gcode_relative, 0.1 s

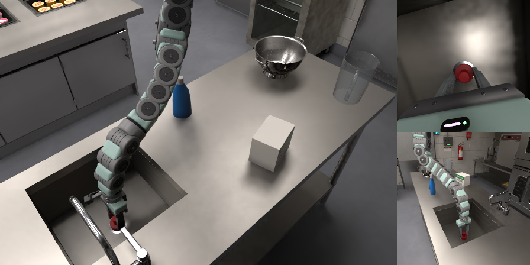R 572 180 728, 12 1 -99, 8 -100 0, 50. Base. Camera 687 854 1822, -42 -56 -72, -80 61 0

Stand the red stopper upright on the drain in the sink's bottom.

G91 G1 X0.4 Y-0.1 Z0.5
